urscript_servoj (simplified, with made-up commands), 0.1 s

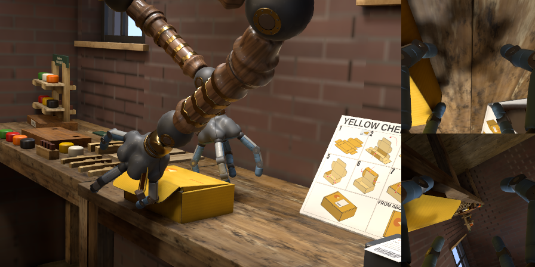R joints 47 70 -146 117 -2 1 22, 342 44 114, -10 84 -53, -39 46 80, 154, tips 0 -89 179, 85 0 179, 0 85 179, -85 0 179. L joints 31 79 -126 91 69 -39 -55, 682 79 71, 17 -22 -96, 62 78 -7, 146, tips 0 85 179, 83 3 179, -2 -81 179, -84 0 179. Torso joints 543. Base. Camera -165 -1270 452, 48 86 -16, 88 -48 4
right: servoj([0.8170, 1.2240, -2.5409, 2.0388, -0.0387, 0.0089, 0.3754])
right: rq_move(54)
right: set_thumb([0.000, -0.089, 0.179])
right: set_index([0.085, 0.000, 0.179])
right: set_middle([0.000, 0.085, 0.179])
right: set_ring([-0.085, 0.000, 0.179])
left: servoj([0.5357, 1.3802, -2.2031, 1.5874, 1.2020, -0.6883, -0.9537])
left: rq_move(64)
left: set_thumb([0.000, 0.085, 0.179])
left: set_index([0.083, 0.003, 0.179])
left: set_middle([-0.002, -0.081, 0.179])
left: set_ring([-0.084, 0.000, 0.179])
set_torso([0.543])
set_base([0.000, 0.000, 0.0000])

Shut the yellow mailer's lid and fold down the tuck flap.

right: servoj([0.7577, 1.2998, -2.5018, 2.0590, 0.0098, 0.0278, 0.4225])
right: rq_move(55)
right: set_thumb([0.000, -0.088, 0.179])
left: servoj([0.5348, 1.3781, -2.2041, 1.5925, 1.1922, -0.6903, -0.9379])
left: rq_move(58)
left: set_index([0.085, -0.001, 0.179])
left: set_middle([0.000, -0.086, 0.179])
left: set_ring([-0.085, 0.000, 0.179])
